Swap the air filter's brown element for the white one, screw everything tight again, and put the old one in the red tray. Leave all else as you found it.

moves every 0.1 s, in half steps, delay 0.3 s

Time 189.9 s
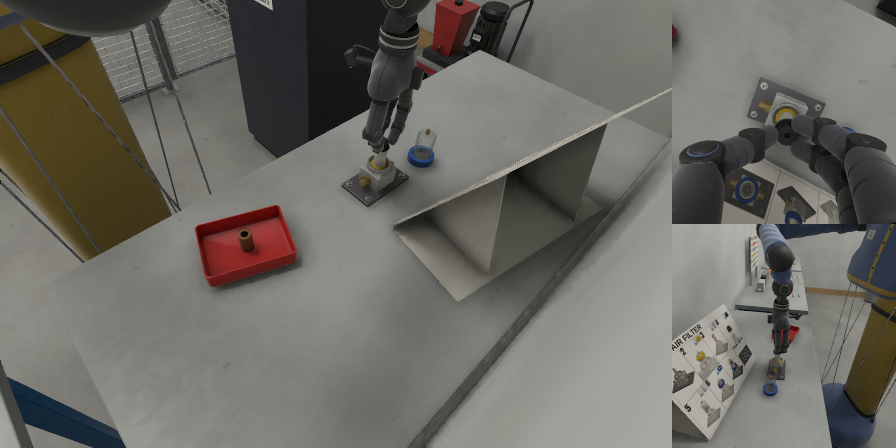C551 R527613400500600500563500578013t500482676i515517678m485518678e468506314

R497500503499592502500e503490503
R499500504499588502500
R499500504500562500500
R498500501500526500500
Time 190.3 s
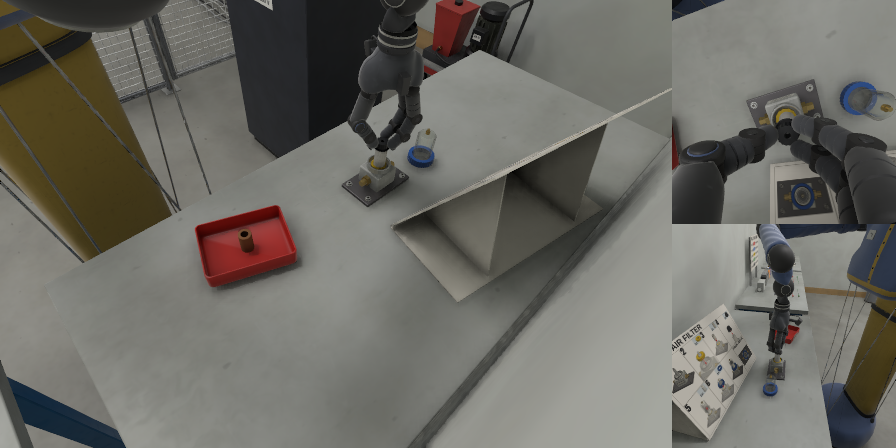C551 R526613401500600500598500520013t500482676i515518678m485518678e468505315

hold
R498500499500500500500
Rt500506498
Rt500503499i500498499m500498499e503490503
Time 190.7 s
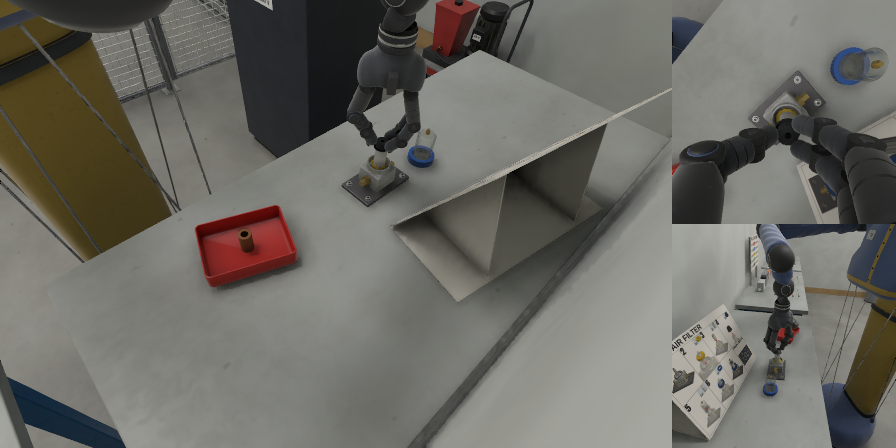C551 R526613401500600500600500492013t500482676i515518678m485518678e468507315

Rt500499500i500501500m500501500e505480504
Rt500498500i500502500m500502500e507472504
R499500502500496500500t500497500i500503500m500503500e507472504
Rt500496500i500504500m500504500e503492503
